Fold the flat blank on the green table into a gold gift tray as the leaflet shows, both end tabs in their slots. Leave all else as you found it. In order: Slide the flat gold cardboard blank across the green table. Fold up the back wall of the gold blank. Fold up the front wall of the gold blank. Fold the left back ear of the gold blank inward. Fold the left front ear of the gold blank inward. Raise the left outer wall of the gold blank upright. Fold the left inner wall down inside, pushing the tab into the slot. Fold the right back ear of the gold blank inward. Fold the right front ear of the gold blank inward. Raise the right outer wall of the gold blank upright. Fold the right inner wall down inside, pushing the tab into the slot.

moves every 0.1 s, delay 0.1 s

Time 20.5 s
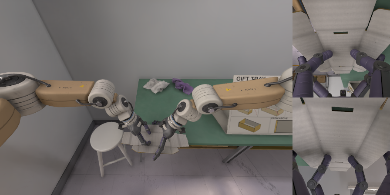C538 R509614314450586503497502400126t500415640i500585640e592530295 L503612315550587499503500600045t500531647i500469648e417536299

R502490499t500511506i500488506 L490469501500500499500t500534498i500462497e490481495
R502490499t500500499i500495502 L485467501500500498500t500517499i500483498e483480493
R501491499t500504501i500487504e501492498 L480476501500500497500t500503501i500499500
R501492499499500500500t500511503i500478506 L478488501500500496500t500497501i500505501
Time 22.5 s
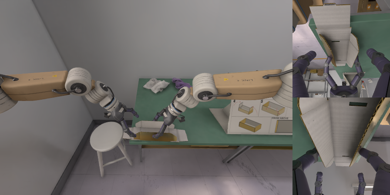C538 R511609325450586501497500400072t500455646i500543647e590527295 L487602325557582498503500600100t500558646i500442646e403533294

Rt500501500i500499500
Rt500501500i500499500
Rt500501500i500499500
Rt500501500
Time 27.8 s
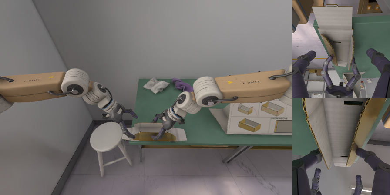C538 R509609323450586511499512401056t500463646i500536646e591526295 L485602324557582499502500600100t500558646i500442646e400533293

Rt500501500i500499501
Rt500501500
Ri500499500 L500498499
Rt500501500i500499500
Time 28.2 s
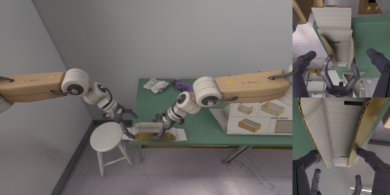C538 R509609323450586510499511401060t500461646i500538646e591526295 L485603324557582499502500600100t500558646i500442646e400533293

Ri500499500
hold
hold
L500499499
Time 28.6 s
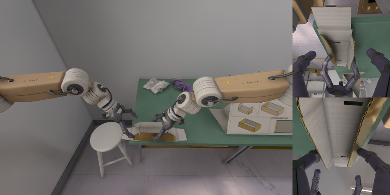C538 R509609323450586511499512401062t500460646i500539646e591526295 L485602324557582499502500600100t500558646i500442646e400533293

hold
R500501498500500500500i500498500
R500500498499500500500t500501500i500499500
R500499498498500500500t500498500i500502500
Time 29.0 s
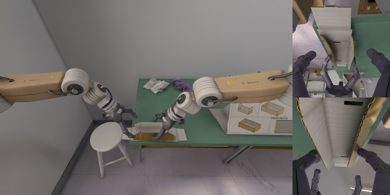C538 R509609323450586510499511401063t500460646i500539646e591526295 L485602324557582499502500600100t500558646i500442646e400533293

R501499499497500500500t500496500i500504500
R501500499496500500500t500491500i500509500
R502503499496500500500t500478499i500522500
R502504499497500500500t500466496i500531499
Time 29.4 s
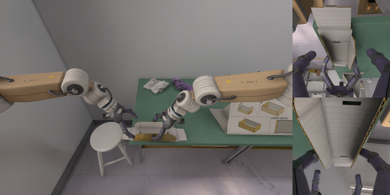C538 R509609323450586506499507400075t500454646i500545646e591526295 L485602324557582499502500600100t500558646i500442646e400533293

R502505499498500500500i500532496
R501504499t500490499i500514499
R500503499499500500500t500501502i500500501
R500501499499500500500t500504503i500493503
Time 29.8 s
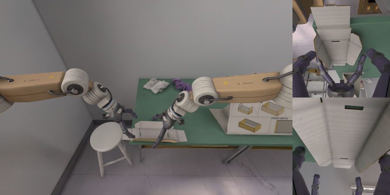C538 R510612323450586503499503400126t500422644i500578644e590528295 L485602324557582499502500600100t500558646i500442646e400533293

Rt500504502
hold
Rt500502500i500499500
hold
R501499499501500500500t500508500i500490500
R501499499503500500500t500512500i500488500
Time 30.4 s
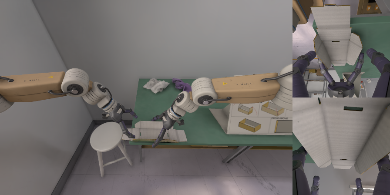C538 R510612323450586502499502400126t500428646i500572647e591529295 L485602324557582499502500600100t500558646i500442646e400533293

R502498498504500500500t500511500i500489500
R501498497505500500500t500504500i500501500
R501498497506500500500t500499502i500495502
R500499496506500500500t500503503i500486503
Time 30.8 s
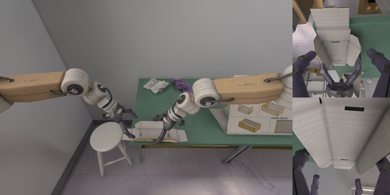C538 R510612323450586507499507400106t500439646i500561647e592528295 L485602324557582499502500600100t500558646i500442646e400533293

R500499496505500500500t500509502i500478502 L500499498
R500499496503500500500t500511502i500485502 L501499497
R500498496502500500500t500514500i500484500 L501499496
R500499496i500485499 L501499495
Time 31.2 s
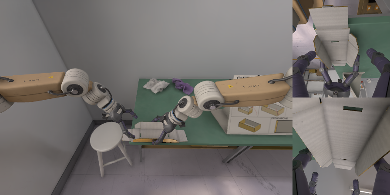C538 R510612322450586513499514401096t500441648i500553649e593528295 L485603324557582499502500600100t500558646i500442646e400533293

R500500496t500512500i500485499 L501499494
R500500497t500511499i500483498 L501499494
R501500497498501499500t500511499i500482498 L501500494
R501501498497501500500t500509499i500484498 L501500493
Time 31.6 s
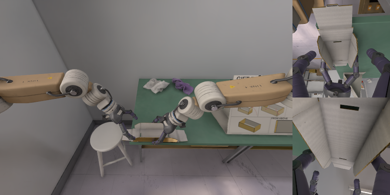C538 R510611321450585514499515401080t500451647i500547648e593527295 L486603322557582499502500600100t500558646i500442646e400534293

R501501499497500500500t500503500i500490499 L501499493
Rt500499500i500496500
R500499499499500500500t500497500i500501500
Rt500497500i500503500
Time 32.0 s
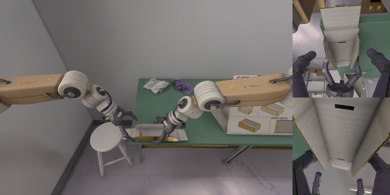C538 R510611320450586511499512401076t500452647i500544647e593528295 L486603320557582499502500600100t500558646i500442646e399534293

R500499499t500498500i500503500
Rt500498500i500501500
Ri500500499
hold
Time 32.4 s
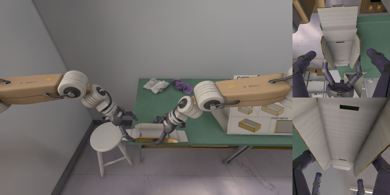C538 R510612320450586511499512401087t500447646i500550647e593528295 L486603320557582499502500600100t500558646i500442646e399534293

Ri500499500
hold
Rt500500499
hold
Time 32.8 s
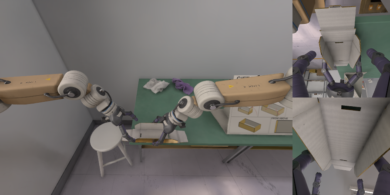C538 R510612320450586511499512401090t500446646i500553647e593528295 L486603320557582499502500600100t500558646i500442646e399534293

hold
Rt500501501
hold
Rt500506501i500492500
